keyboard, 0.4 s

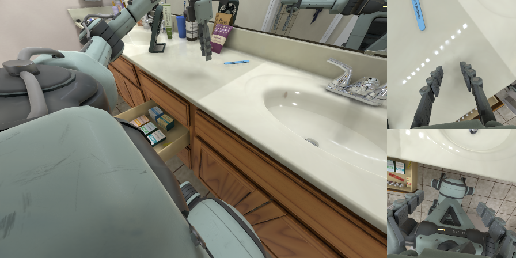R 165 -1 129, 0 100 0, 67 0 -75, 116. L 52 193 589, 20 98 4, 24 -1 -97, 43. Head 48 49. Camera 1091, 0 75 66, 100 0 0

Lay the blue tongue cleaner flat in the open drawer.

L> d75 w57 e1
